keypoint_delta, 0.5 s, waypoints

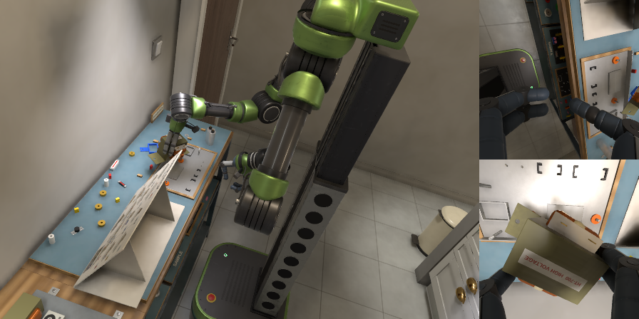R -92 875 1106, -14 99 -4, -9 -5 -99, 82, tips 0 -53 144, 12 46 148, -12 46 147. L 147 879 942, -33 94 9, -81 -33 48, 25, tips 0 22 129, 12 -21 130, -12 -21 130. Base. Camera 1021, 13 62 77, 98 -21 0

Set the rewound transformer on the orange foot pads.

R505515467488496488570506528t500547490i500465492m500465493 L501500500497498502504501498t500500499i500500500m500500500 B500500500
